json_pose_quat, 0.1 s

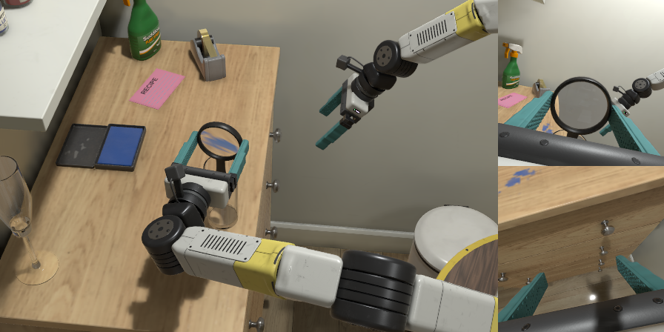R 649 -305 181, 52 15 -84, 29 -96 0, 110. L 740 64 410, 16 -99 -5, -99 -16 3, 89. Camera 290 882 1312, 30 -63 -72, -91 -42 -1
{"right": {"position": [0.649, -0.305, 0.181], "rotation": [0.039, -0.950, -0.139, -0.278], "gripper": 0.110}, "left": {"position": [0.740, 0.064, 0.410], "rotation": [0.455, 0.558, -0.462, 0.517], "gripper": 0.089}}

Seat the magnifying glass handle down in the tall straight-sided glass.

{"left": {"position": [0.740, 0.064, 0.386], "rotation": [0.455, 0.559, -0.463, 0.517], "gripper": 0.079}}
